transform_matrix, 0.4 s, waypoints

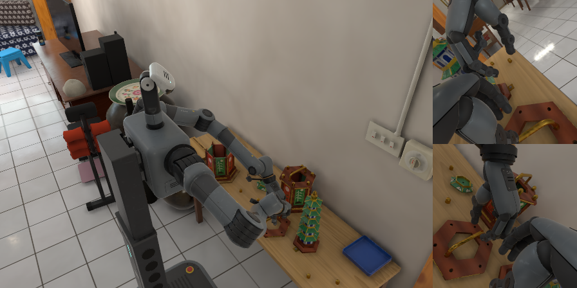R 434 -297 157, 0 0 -100, 94 35 0, 38, tips 17 20 123, 26 74 125, 6 74 124, -13 40 67. L 483 -211 111, -1 -5 -100, 0 100 -5, 27, tips 17 -25 124, 25 -69 125, 6 -69 124, -13 -40 67. Base. Camera -307 -1063 1345, 40 70 -59, 85 -53 -4
right matrix: -0.353 0.936 0.004 0.434 0.936 0.353 0.003 -0.297 0.002 0.004 -1.000 0.157; gripper: 0.038; thumb: 0.017 0.020 0.123; index: 0.026 0.074 0.125; middle: 0.006 0.074 0.124; ring: -0.013 0.040 0.067
left matrix: -1.000 -0.002 -0.010 0.483 -0.002 0.999 -0.045 -0.211 0.010 -0.045 -0.999 0.111; gripper: 0.027; thumb: 0.017 -0.025 0.124; index: 0.025 -0.069 0.125; middle: 0.006 -0.069 0.124; ring: -0.013 -0.040 0.067
base: 0.000 0.000 0.000

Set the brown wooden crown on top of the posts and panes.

right matrix: -0.353 0.936 0.004 0.433 0.936 0.353 0.003 -0.297 0.002 0.005 -1.000 0.157; middle: 0.006 0.073 0.124; ring: -0.013 0.040 0.066
left matrix: -1.000 0.006 -0.003 0.481 0.006 0.999 -0.047 -0.209 0.003 -0.047 -0.999 0.054
